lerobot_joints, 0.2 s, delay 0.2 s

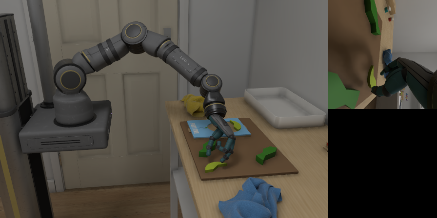R joints -14 59 -49 82 -12 39 37, 500 -291 44, -46 -35 -82, 61 -79 0, 23, tips 13 15 104, 13 63 105, 5 37 62. Torso joints 497. Base. Camera 279 -1014 490, 9 92 -37, 99 -11 -1
{"j1.pos": -14.1, "j2.pos": 58.7, "j3.pos": -48.9, "j4.pos": 81.9, "j5.pos": -12.4, "j6.pos": 38.9, "j7.pos": 37.3, "grip.pos": 28, "thumb_x.pos": 12.6, "thumb_y.pos": 14.6, "thumb_z.pos": 104.5, "index_x.pos": 12.7, "index_y.pos": 63.0, "index_z.pos": 105.0, "middle_x.pos": 5.1, "middle_y.pos": 36.7, "middle_z.pos": 62.4, "t1.pos": 496.9, "forward.pos": 0.0, "left.pos": 0.0, "turn_left.pos": 0.0}

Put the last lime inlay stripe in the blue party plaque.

{"j1.pos": -13.5, "j2.pos": 60.7, "j3.pos": -48.6, "j4.pos": 83.1, "j5.pos": -12.2, "j6.pos": 36.0, "j7.pos": 38.6, "grip.pos": 29, "thumb_x.pos": 12.6, "thumb_y.pos": 14.8, "thumb_z.pos": 104.7, "index_x.pos": 12.6, "index_y.pos": 63.8, "index_z.pos": 105.5, "middle_x.pos": 5.5, "middle_y.pos": 36.1, "middle_z.pos": 62.3, "t1.pos": 496.9, "forward.pos": 0.1, "left.pos": 0.0, "turn_left.pos": 0.0}
